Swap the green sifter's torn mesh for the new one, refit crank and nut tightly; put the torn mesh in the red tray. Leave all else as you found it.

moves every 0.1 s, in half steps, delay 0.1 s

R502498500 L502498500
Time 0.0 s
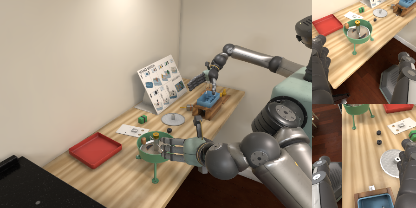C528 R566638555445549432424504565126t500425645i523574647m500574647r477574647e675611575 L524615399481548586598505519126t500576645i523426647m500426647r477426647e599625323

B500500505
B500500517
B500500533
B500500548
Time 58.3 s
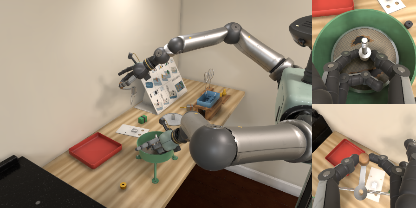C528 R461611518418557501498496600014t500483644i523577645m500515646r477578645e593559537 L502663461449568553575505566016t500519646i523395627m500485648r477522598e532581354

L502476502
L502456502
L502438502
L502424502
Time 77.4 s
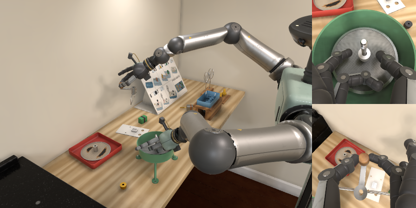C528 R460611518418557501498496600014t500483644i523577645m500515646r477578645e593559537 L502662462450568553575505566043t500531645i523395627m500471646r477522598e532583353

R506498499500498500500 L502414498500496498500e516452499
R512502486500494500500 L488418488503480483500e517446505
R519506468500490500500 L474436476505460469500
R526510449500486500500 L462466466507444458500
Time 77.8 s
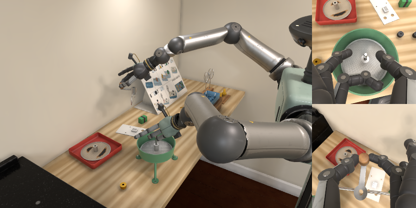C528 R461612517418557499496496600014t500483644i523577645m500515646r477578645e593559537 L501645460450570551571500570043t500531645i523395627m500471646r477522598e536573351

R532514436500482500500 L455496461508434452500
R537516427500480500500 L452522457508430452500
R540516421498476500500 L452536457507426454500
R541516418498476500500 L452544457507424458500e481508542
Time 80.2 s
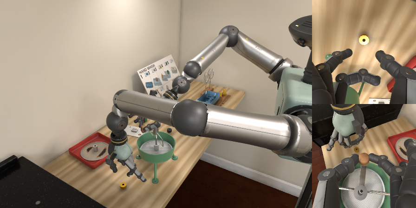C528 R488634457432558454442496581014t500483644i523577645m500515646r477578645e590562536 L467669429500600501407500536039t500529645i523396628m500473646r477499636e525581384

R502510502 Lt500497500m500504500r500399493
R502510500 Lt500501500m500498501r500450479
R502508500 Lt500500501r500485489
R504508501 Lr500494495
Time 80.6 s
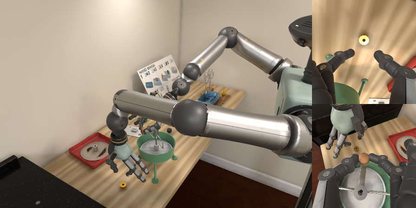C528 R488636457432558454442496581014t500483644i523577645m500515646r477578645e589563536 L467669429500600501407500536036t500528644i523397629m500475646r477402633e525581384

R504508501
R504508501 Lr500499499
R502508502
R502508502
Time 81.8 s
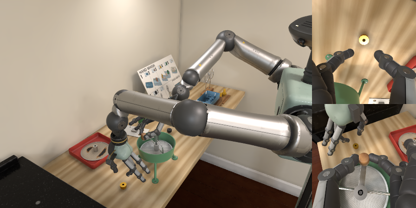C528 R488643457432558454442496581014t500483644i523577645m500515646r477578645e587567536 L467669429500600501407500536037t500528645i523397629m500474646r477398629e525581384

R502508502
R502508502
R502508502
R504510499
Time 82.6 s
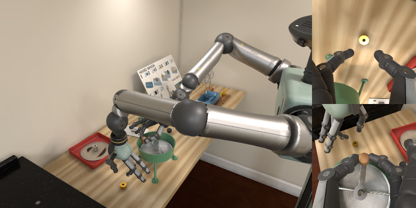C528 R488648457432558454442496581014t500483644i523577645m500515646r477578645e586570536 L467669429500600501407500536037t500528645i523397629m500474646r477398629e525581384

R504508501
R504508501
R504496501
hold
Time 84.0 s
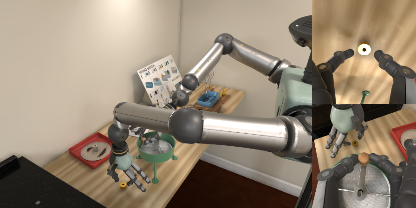C528 R488649457432558454442496581018t500481645i523577645m500517647r477578645e585571536 L467683429501600500407501537037t500528645i523397629m500474646r477398629e523587385

Rt500498499m500502499 L504518501
R504494501t500493500i500508496m500507500r500508496
R504478501t500488500i500514492m500512500r500514492
R501460504t500487500i500519488m500513500r500516491
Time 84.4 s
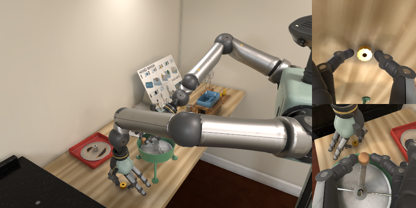C528 R488647457432558454442496581029t500476645i523583643m500523646r477584642e586570536 L467687429500600500407500537037t500528645i523397629m500474646r477398629e523590385

R489450518t500489500i500515490m500510500r500515490
R476450538i500511492r500512491
R460462563i500507494r500508493 L502498500
R448478579i500505496r500505495
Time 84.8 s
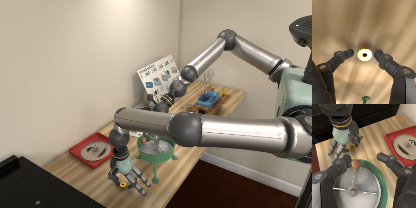C528 R484638462432558454442496581048t500466645i523598633m500532646r477598633e588567538 L467687429500600500407500537037t500528645i523397629m500474646r477398629e523590385

R443486586
R443486586r500502499
R445486586
R447486584
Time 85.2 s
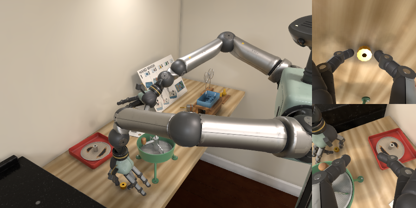C528 R471635481432558454442496581049t500465645i523602629m500533646r477603629e589570541 L467687429500600500407500537037t500528645i523397629m500474646r477398629e523590385

R445486586500500502500
R445486584
R452486575
R459488561
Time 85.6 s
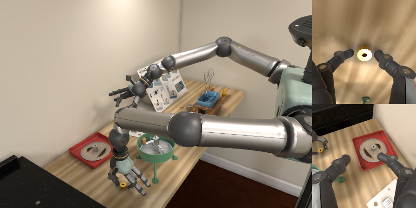C528 R458632501432557454441496581049t500465645i523602629m500533646r477603629e585577540 L467687429500600500407500537037t500528645i523397629m500474646r477398629e523590385

R471492545
R484494529
R494496515
hold
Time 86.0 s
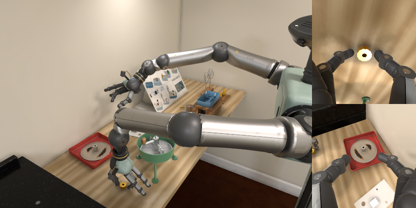C528 R453632508432558454441496581049t500465645i523602629m500533646r477603629e582581537 L467687429500600500407500537037t500528645i523397629m500474646r477398629e523590385

hold
hold
Lt500496500m500503501
Lt500494500m500504501
Lm500505500
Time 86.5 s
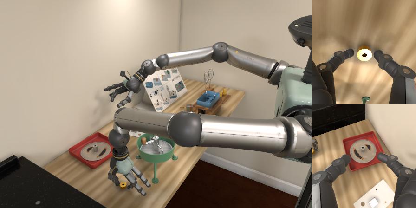C528 R453632508432557454442495581049t500465645i523602629m500533646r477603629e582581537 L467687429500600500407500537033t500526645i523397629m500475647r477398629e523590385

Lt500494500m500506500
Lt500494500m500506500
Lt500494500m500505500
Lt500498499m500502499
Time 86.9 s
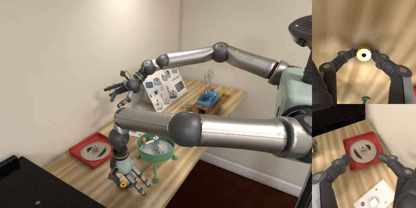C528 R453632508432557454442495581049t500465645i523602629m500533646r477603629e582581537 L467687429500600500407500537024t500521646i523397629m500480647r477398629e523590385

Lt500491497i500502501m500514495r500503502
Lt500484493i500505504m500525488r500506505
Lt500479491i500506505m500532484r500506505
L504484499t500479491i500506505r500506505
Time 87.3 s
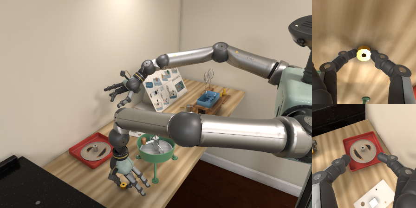C528 R453632508432557454442495581049t500465645i523602629m500533646r477603629e582581537 L467687429500600500407500537020t500520645i523401632m500482646r477401632e523590385

L504464499t500479491i500506505m500531485r500506505
L509440503i500506505r500507505
L517422503500496500500i500507505r500507504
L534412507500492500500i500507504r500507504e514444488
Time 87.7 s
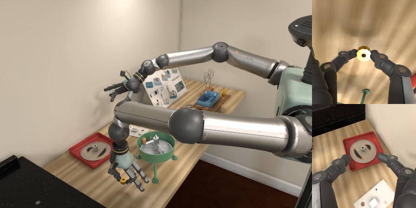C528 R453632508432557454442496581049t500465645i523602629m500533646r477603629e582581537 L468678429500600500407500537020t500519645i523407637m500482646r477409638e524587384

L554410509500486500500i500504502r500507504e521432478
L569406511500480500500i500504502r500507504e526428475
L575408510500480500500i500506503r500507504e531426479
L573410514500472500500e535426488
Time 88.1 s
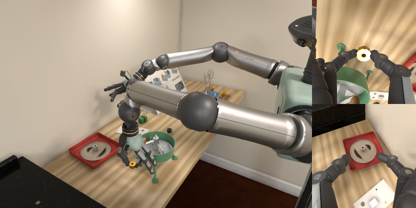C528 R453632508432557454442496581049t500465645i523602629m500533646r477603629e582581537 L479658431499600500403499525020t500519645i523413641m500482646r477417643e528572377

L570414519500458498500i500506503r500504502e534434498
L561426526500442498500i500505502e528444512
L546448533500426500500e522454523
L532466535500416500500e513474528
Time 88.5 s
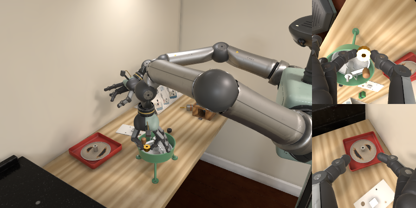C528 R453631508432557454442496581049t500465645i523602629m500533646r477603629e582581537 L493641435499600500401499489020t500519645i523421644m500482646r477421645e536557374

L524478535502414498500e507482531
L518486534502412500500e501492530
L514488534500412500500e499496533
L511492533502412500500e500496535
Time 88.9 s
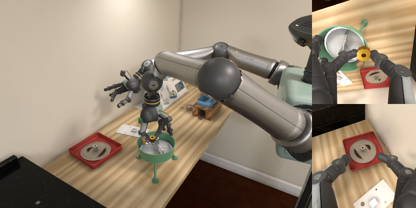C528 R453632508432557454442496581049t500465645i523602629m500533646r477603629e582581537 L498637443500600500428500431020t500519645i523422645m500482646r477421645e538552379

L509494533502414500500e497500531
L509498533500414500500e498500535
L507500533500414500500e496504535
L507498533500414502500e498502535
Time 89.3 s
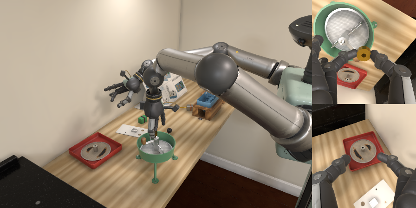C528 R453631508432557454442495581049t500465645i523602629m500533646r477603629e582581537 L499637450500600500485500401020t500519645i523422645m500482646r477421645e538551385

L507498531502414502500e497504533
L507498533502412502500e497506533
L507498533502412500500e500504536
L507500531502418500500e495508533
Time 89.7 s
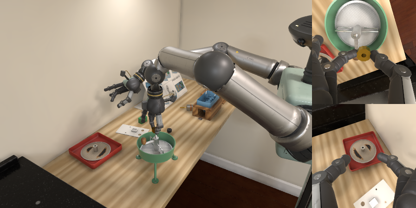C528 R453632508432557454442495581049t500465645i523602629m500533646r477603629e582581537 L500637457500600500548500412020t500519645i523422645m500482646r477421645e538552391

L508506525500428500500e495510529
L507516517500448500500e496508525
L504524510500472502500e494510515
L503522504e493512507
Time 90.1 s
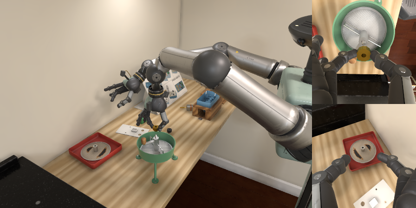C528 R453632509432557454442496581049t500465645i523602629m500533646r477603629e582581537 L501640463500600500583500444020t500519645i523422645m500482646r477421645e538553397

L502510500502498500500
hold
hold
hold
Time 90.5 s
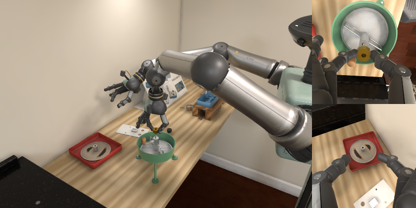C528 R453632508432557454442496581049t500465645i523602629m500533646r477603629e582581537 L501642463500600500583500445020t500519645i523422645m500482646r477421645e537554397

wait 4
L504500497
L504504497498500500500
L502506500
L502506500
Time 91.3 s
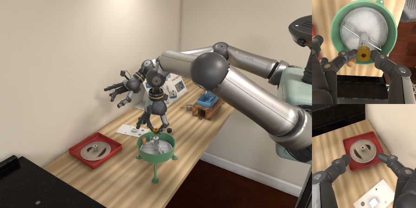C528 R453631509432557454442495581049t500465645i523602629m500533646r477603629e582581537 L501643462500600500583500445020t500519645i523422645m500482646r477421645e537554397

L502506500
L504508499
L504508499
L502508500
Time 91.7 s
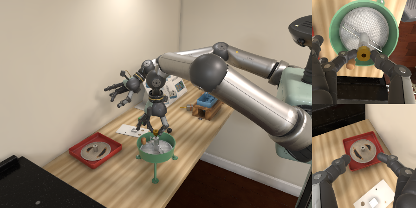C528 R453632509432557454442496581049t500465645i523602629m500533646r477603629e582581537 L501645463500600499583500445020t500519645i523422645m500482646r477421645e536555397

L502508500
L502508498
L502508498
L502510500
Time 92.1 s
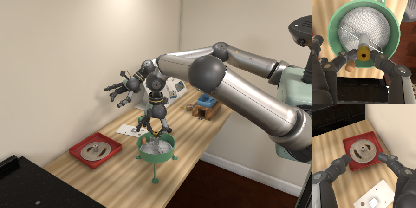C528 R453632509432557454442496581049t500465645i523602629m500533646r477603629e582581537 L501647463500600500583500445020t500519645i523422645m500482646r477421645e536556397

L502508500
L502496498
hold
hold
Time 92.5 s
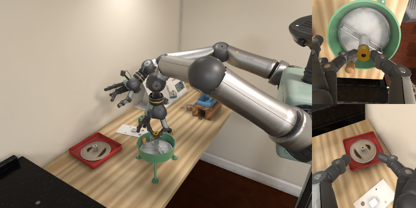C528 R453631509432557454442496581049t500465645i523602629m500533646r477603629e582581537 L501647463500600500583500445020t500519645i523422645m500482646r477421645e535557397

hold
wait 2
L502498498500532500500t500477489m500534482r500501500
L502498498500568500500t500475488m500537480
L502498498500596500500e512482512
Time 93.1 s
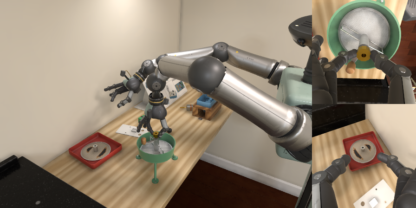C528 R453632509432557454442496581049t500465645i523602629m500533646r477603629e582581537 L501647463500600500578500437020t500519645i523422645m500482646r477422645e536556397

L501500496498612500500
L501498496498618500500e519476517
L501498496500618498500
L499500496500616500500
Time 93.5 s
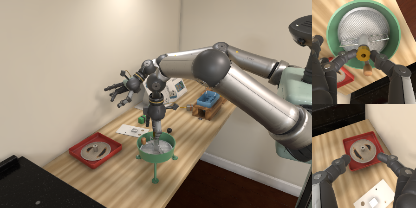C528 R453631509432557454442496581049t500465645i523602629m500533646r477603629e582581537 L501647463500600500511500401019t500519644i523422645m500482646r477423645e539551398

L499500496498614500500e508494513
L501500496498614500500e500502512
L500500498498614500500e497506509
L502500498498614500500e499504508
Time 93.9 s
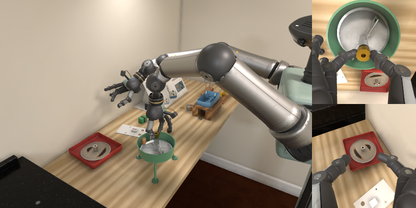C528 R453631509432557454442496581049t500465645i523602629m500533646r477603629e582581537 L501647463500600500432500426019t500518644i523422645m500481646r477423645e541549399

L502498498498614500500e497504509
L502500498498614500500e495506507
L502500498498614500500e495506507
L502500498498614500500e499504508
